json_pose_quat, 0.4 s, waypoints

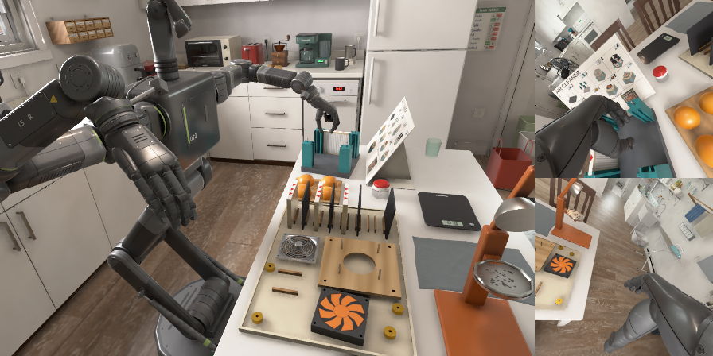R 275 -455 1160, 0 0 -100, 94 -34 0, 96, tips 15 -12 123, 21 106 124, 4 106 125, -13 107 122, -28 104 102. L 387 483 958, 0 1 -100, -99 -15 0, 26, tips 15 -26 125, 24 -67 126, 7 -67 126, -10 -40 66, -21 -39 60. Base. Camera 600 -840 1452, -31 83 -47, 95 32 -6
{"right": {"position": [0.275, -0.455, 1.160], "rotation": [0.001, 0.820, 0.572, 0.000], "gripper": 0.096, "thumb": [0.015, -0.012, 0.123], "index": [0.021, 0.106, 0.124], "middle": [0.004, 0.106, 0.125], "ring": [-0.013, 0.107, 0.122], "little": [-0.028, 0.104, 0.102]}, "left": {"position": [0.387, 0.483, 0.958], "rotation": [0.002, -0.759, 0.651, 0.005], "gripper": 0.026, "thumb": [0.015, -0.026, 0.125], "index": [0.024, -0.067, 0.126], "middle": [0.007, -0.067, 0.126], "ring": [-0.010, -0.040, 0.066], "little": [-0.021, -0.039, 0.060]}, "base": [0.000, 0.000, 0.000]}

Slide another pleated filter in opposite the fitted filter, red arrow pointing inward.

{"right": {"rotation": [0.001, 0.820, 0.572, -0.001]}, "left": {"position": [0.380, 0.435, 0.956], "rotation": [0.003, -0.598, 0.802, 0.003], "thumb": [0.015, -0.025, 0.125]}}
